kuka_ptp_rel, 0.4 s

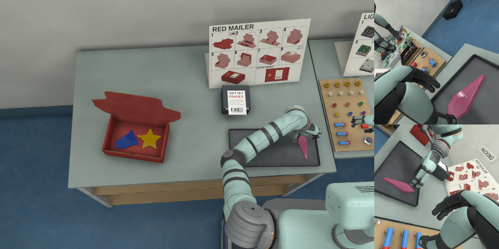R joints 109 75 -138 103 -1 25 70, 470 -271 152, 4 8 -100, 42 90 9, 40, tips 13 13 104, 18 65 105, 3 66 105. L joints 52 13 -46 79 85 -80 -12, 454 -81 71, 0 0 -100, -2 100 0, 52, tips 13 -8 104, 18 -72 105, 4 -74 105. Torso joints 254. Base. Camera -21 404 1395, 36 1 -93, 3 -100 1

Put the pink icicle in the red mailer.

R: PTP_REL {A1 -0.03, A2 -0.04, A3 0.02, A4 -0.06, A5 0.01, A6 0.03, A7 -0.01}
R: GRIP(39.7)
L: PTP_REL {A1 -2.99, A2 -2.68, A3 -1.54, A4 -6.08, A5 -3.53, A6 5.79, A7 -6.68}
L: GRIP(52.4)
L: SET_thumb({thumb_x 0.0, thumb_y -0.8, thumb_z 0.1})
L: SET_index({index_x 0.0, index_y 2.0, index_z 0.0})
L: SET_middle({middle_x -0.8, middle_y 3.1, middle_z 0.0})
